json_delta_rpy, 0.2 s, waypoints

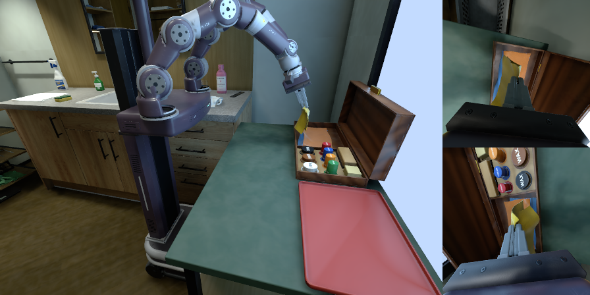R 555 84 187, 42 -1 -91, -91 3 -42, 3. L 564 258 184, 40 -1 -92, 92 -2 40, 2. Base. Camera 453 -807 431, -25 86 -45, 97 26 -4

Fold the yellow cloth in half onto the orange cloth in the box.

{"right": {"position": {"x": 37.6, "y": -2.2, "z": -3.5}, "rotation": {"roll": -0.4, "pitch": -4.0, "yaw": 0.0}, "grip": 0.00}, "left": {"position": {"x": 38.4, "y": -0.3, "z": -3.7}, "rotation": {"roll": 0.2, "pitch": -4.4, "yaw": 0.0}, "grip": 0.00}, "base": {"forward": 0.0, "left": -0.1, "turn_left": 0.0}}
